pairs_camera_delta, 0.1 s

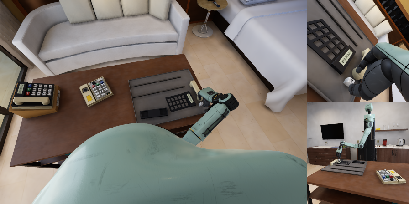R 337 -3 900, 14 39 91, -36 -83 42, 20, tips 20 29 148, 20 83 150, 8 53 90, -13 48 79. Base. Head -20 60. Camera 1646, 0 -49 -87

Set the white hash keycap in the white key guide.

position x=+0 y=+1 z=+2 grip=-1 thumb thumb_x=+0 thumb_y=+1 thumb_z=+0 index index_x=+0 index_y=+0 index_z=+0 middle middle_x=+0 middle_y=+0 middle_z=+0 ring ring_x=+0 ring_y=+0 ring_z=+0
